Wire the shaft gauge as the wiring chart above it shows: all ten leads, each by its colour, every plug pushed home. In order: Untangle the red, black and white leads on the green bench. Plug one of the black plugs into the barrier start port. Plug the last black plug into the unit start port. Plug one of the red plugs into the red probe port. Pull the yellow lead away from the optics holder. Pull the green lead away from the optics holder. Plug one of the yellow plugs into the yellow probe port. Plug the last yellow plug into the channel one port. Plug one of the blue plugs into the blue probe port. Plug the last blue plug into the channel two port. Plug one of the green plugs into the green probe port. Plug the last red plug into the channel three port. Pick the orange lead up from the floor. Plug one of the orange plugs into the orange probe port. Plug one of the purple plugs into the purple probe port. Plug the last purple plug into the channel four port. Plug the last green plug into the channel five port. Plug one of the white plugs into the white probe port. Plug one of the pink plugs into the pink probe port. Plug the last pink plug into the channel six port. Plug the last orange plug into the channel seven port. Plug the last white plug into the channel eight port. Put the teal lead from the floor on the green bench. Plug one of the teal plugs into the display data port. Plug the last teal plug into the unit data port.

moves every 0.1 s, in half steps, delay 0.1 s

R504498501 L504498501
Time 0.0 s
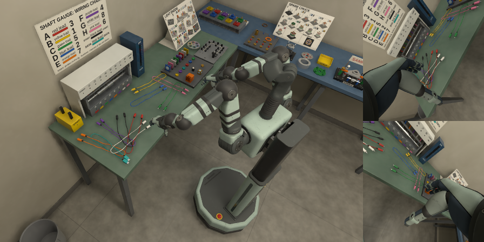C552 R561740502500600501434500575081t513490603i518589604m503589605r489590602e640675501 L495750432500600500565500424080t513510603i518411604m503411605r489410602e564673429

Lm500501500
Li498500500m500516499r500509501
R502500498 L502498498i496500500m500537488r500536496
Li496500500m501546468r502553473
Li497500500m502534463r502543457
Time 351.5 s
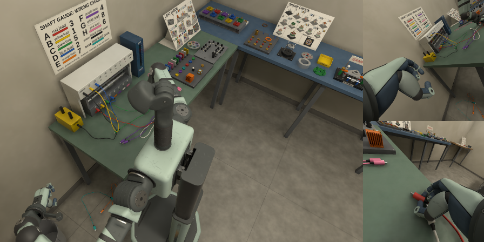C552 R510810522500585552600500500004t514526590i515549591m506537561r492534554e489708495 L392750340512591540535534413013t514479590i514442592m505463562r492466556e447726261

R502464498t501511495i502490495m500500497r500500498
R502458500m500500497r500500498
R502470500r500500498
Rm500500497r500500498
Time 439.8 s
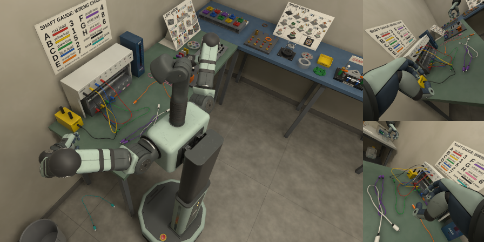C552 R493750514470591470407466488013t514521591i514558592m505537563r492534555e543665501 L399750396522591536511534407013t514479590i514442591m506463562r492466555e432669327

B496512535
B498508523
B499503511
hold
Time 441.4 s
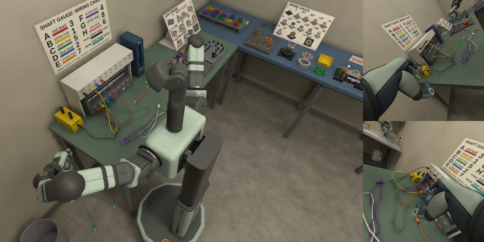C552 R476758512475591467405471492013t514521591i514558592m505537563r492534555e530671503 L398750380518591538520534408013t514479590i514442591m506463562r492466555e436669317

R461572545487532485500
R461572545487532485500
R463570546486532487500
R461570545486532487500
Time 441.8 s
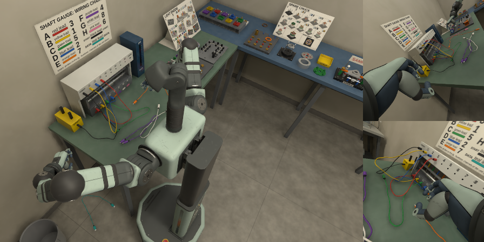C552 R468771520478590463403481512013t514521591i514558592m505537563r492534555e525679508 L398750380518591538520534408013t514479590i514442591m506463562r492466555e436669317

R461572545486532489500
R461572545483530491500
R463572544483530491500
R465568534487526493500
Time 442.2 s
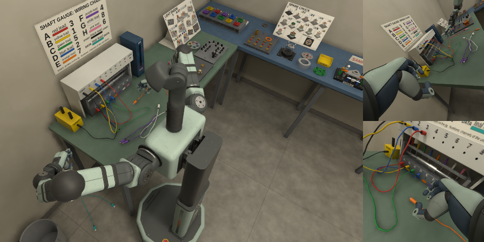C552 R459786529477588458407492535013t514521591i514558592m505537563r492534555e520693513 L398750380518591538520534408013t514479590i514442591m506463562r492466555e437669317

R470564519491522496500
R479552502494514497500
R487536493
R494516491500502500500
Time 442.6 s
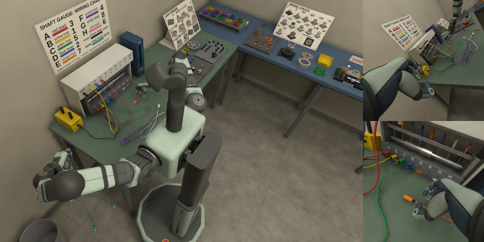C552 R452800534474585455413500550013t514521591i514558592m505537563r492534555e514707515 L398750380518591538520534408013t514479590i514442591m506463562r492466555e437669317

R499504496
hold
hold
R492508490500498500500
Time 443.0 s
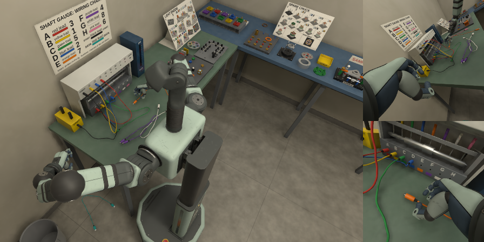C552 R452802533474585455414500550013t514521591i514558592m505537563r492534555e514708515 L398750380518591538520534408013t514479590i514442591m506463562r492466555e437669317

R481516484
R477524481500498500500
R481526482502498500500
R489526486
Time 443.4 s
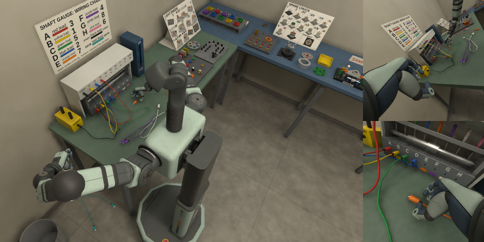C552 R448805531474585454413500549013t514521591i514558592m505537563r492534555e511711514 L398750380518591538520534408013t514479590i514442591m506463562r492466555e437669317

R496524491
R501520496
R500516498
R500508498500500500500
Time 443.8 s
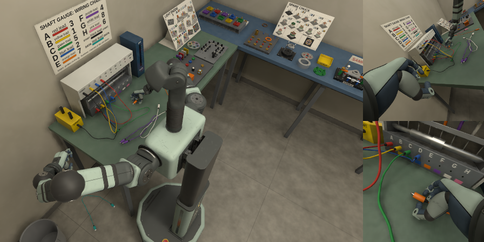C552 R446810529474585455413499549013t515521591i514557591m505537562r492534555e509716514 L398750380518591538520534408013t514479590i514442591m506463562r492466555e437669317

hold
hold
R503500496t500501500i500499500
R503496496t500505500i500495500
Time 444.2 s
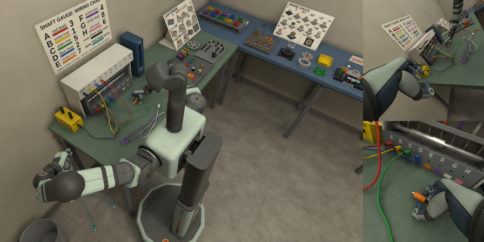C552 R446810529474586455413500549013t515521590i515557591m505537562r492534555e509716514 L398750380518591538520534408013t514479590i514442591m506463562r492466555e436669317

hold
Ri501495500
Rt500502500i501495500
Ri501495500
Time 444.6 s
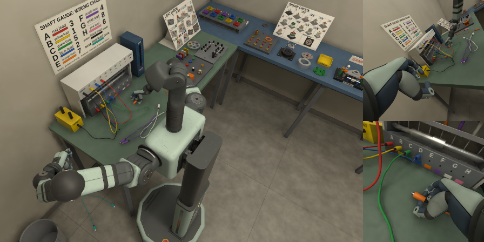C552 R446810529475586455413500549006t515526591i515552592m505537562r492534555e509715514 L398750380518591538520534408013t514479590i514442591m506463562r492466555e437669317

Rt500502500i500495500
R502496500t500500499i500498499
R502486500t501505497i501495497m500500498r500500498
R502474498t501509495i502492494m500500497
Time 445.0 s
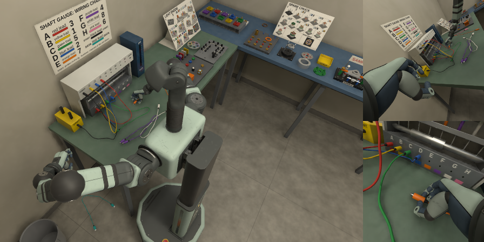C552 R446809529475586455413500549004t515526590i515549592m505537562r492534555e509714514 L398750380518591538520534408013t514479590i514442591m506463562r492466555e437669317

R500462498r500500497
R502458500t501510496i501491496m500500497
R502470500r500500498
Rm500500497r500500498
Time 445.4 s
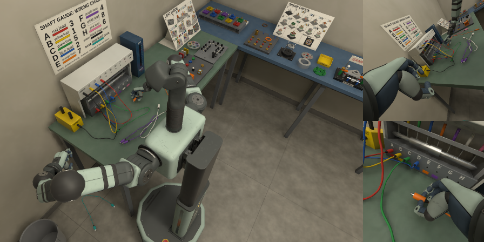C552 R446803529474586455413500549003t515527590i515548591m505537558r492534552e510709514 L398750380518591538520534408013t514479590i514442591m506463562r492466555e437669317

Ri502491495r500500498
hold
R500498498t501510495m500500498r500501498
hold
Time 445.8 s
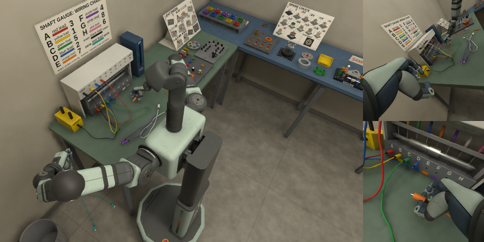C552 R446802529475586455413500549003t515527590i516548591m505537556r492534550e510707514 L398750380518591538520534408013t514479590i514442591m506463562r492466555e437669317

R500496498
R500496498m500501498r500501498
hold
hold
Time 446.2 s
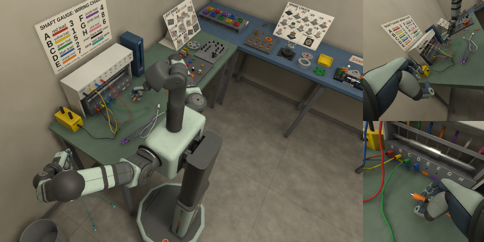C552 R446802529475586455413500549003t515527590i516548591m505538553r492535547e510707513 L398750380518591538520534408013t514479590i514442591m506463562r492466555e437669317

R498498498498508498500t502512494i501489494r500501499
R493498497497516495500t502514493i502487492
R489498494495526495500t502515493
R487498491493534495500t502516492i501486491
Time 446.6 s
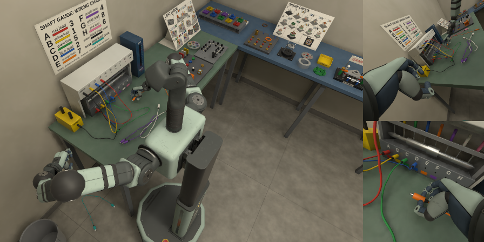C552 R445802529473585455417502555003t515527590i516548591m505538553r492536547e509706513 L398750380518591538520534408013t514479590i514442591m506463562r492466555e437669317

R485496493493538495500i503486492
R485496493493538493500
R483498493491538494500
R483498493491538494500
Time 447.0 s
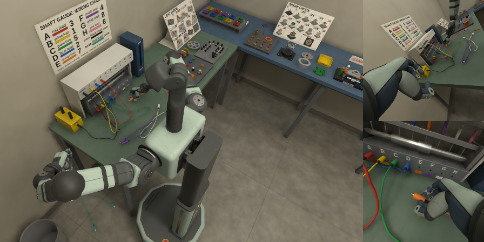C552 R441801527464584459437511577003t515528590i515548592m505538553r492536547e506701511 L398750380518591538520534408013t514479590i514442591m506463562r492466555e437669317

R483498493491538496500
R483496493491538496500
R485498491489538496500
R485496493490538498500
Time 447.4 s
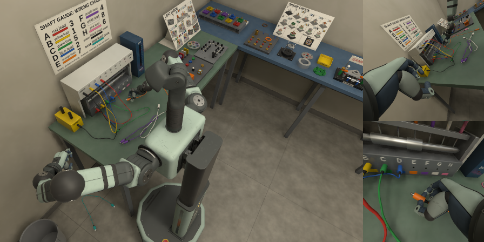C552 R437801526456582464461519590003t515528590i515548592m505538553r492536547e503698508 L398750380518591538520534408013t514479590i514442591m506463562r492466555e437669317

R487498493490538498500
R489498494490538500500
R493498495490538500500
R499500496490538500500
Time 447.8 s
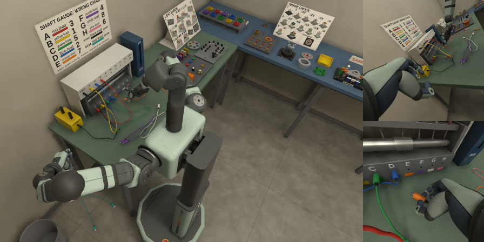C552 R434801525448580471486526596002t515528590i515548592m505538553r492536547e499697506 L398750380518591538520534408013t514479590i514442591m506463562r492466555e437669317

R499500496490538500500
R501500496489538502500
R500498498489538502500
R501500496489538504500
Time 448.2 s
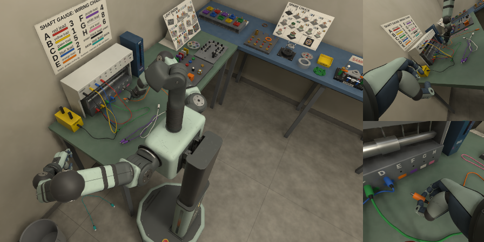C552 R433801524440578480512533593002t515528590i515548592m505538553r492536547e497698505 L398750380518591538520534408013t514479590i514442591m506463562r492466555e437669317

R499498496489538504500
R499498496491538504500
R498498498491538504500
R500502498491538506500
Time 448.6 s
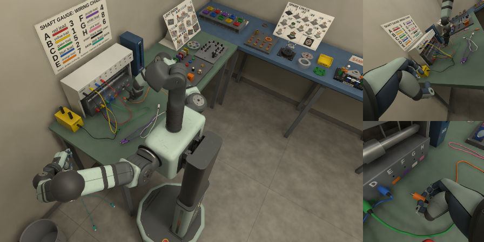C552 R432801524434575492536541584002t515528590i515548592m505538553r492536547e494699503 L398750380518591538520534408013t514479590i514442591m506463562r492466555e437669317

R496502501493536507500
R489502506493530505500
R475504513495520503500
R465506522498510502500
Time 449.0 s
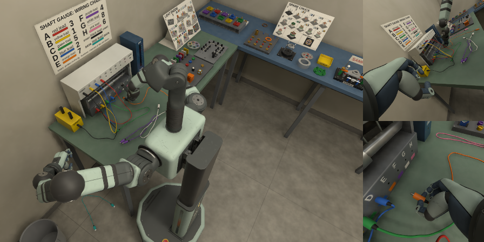C552 R430801525431572502550546573002t515528590i515548592m505538553r492536547e491702502 L398750380518591538520534408013t514479590i514442591m506463562r492466555e437669317

R465508522
R472506519
R486502511
hold
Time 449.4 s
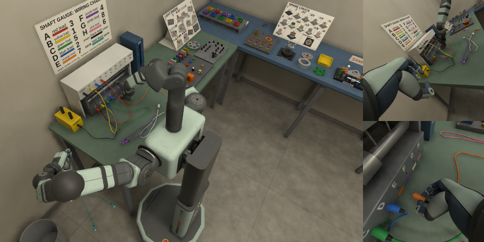C552 R423803529431572503552547572002t515528590i515548592m505538553r492536547e487707499 L398750380518591538520534408013t514479590i514442591m506463562r492466555e437669317

hold
hold
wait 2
R504500501
R506502503
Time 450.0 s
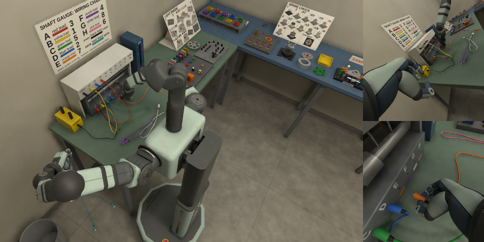C552 R423803529431572503552547572002t515528590i515548592m505538553r492536547e487707499 L398750380518591538520534408013t514479590i514442591m506463562r492466555e437669317

hold
hold
hold
R486498511502498500500
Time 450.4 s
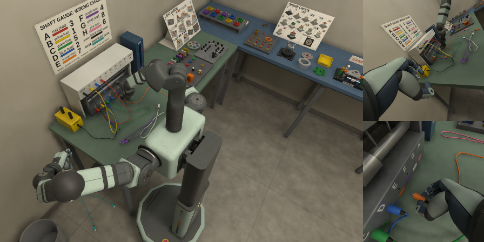C552 R423803530431572503552547572002t515528590i515548592m505538553r492536547e487707499 L398750380518591538520534408013t514479590i514442591m506463562r492466555e437669317

R469496522502494500500
R469498522
R483498515
R491498506
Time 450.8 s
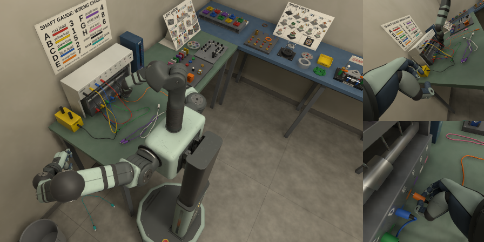C552 R418803533431572502550546573002t515528590i515548592m505538553r492536547e484710497 L398750380518591538520534408013t514479590i514442591m506463562r492466555e437669317

R495496505
R497498504
hold
hold
